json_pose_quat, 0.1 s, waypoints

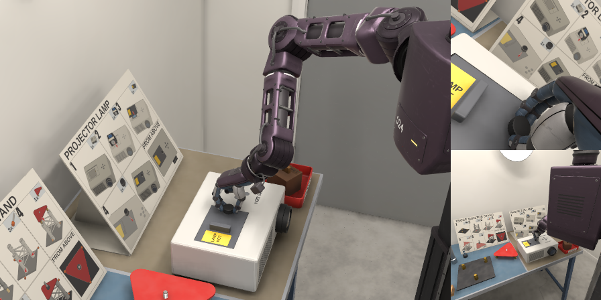R 375 -283 924, 0 0 -100, 82 -58 0, 18, tips 13 24 104, 20 55 105, 5 54 105, -9 36 47, -18 35 42. Base. Camera 641 911 1926, -17 -81 -57, -98 19 2
{"arm": {"position": [0.375, -0.283, 0.924], "rotation": [0.002, 0.888, 0.461, 0.001], "gripper": 0.018, "thumb": [0.013, 0.024, 0.104], "index": [0.020, 0.055, 0.105], "middle": [0.005, 0.054, 0.105], "ring": [-0.009, 0.036, 0.047], "little": [-0.018, 0.035, 0.042]}, "base": [0.000, 0.000, 0.000]}

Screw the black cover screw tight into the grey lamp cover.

{"arm": {"position": [0.376, -0.282, 0.924], "rotation": [0.001, 0.865, 0.501, 0.002], "gripper": 0.021, "thumb": [0.013, 0.022, 0.104], "index": [0.020, 0.058, 0.105], "middle": [0.005, 0.056, 0.105], "little": [-0.018, 0.034, 0.043]}}
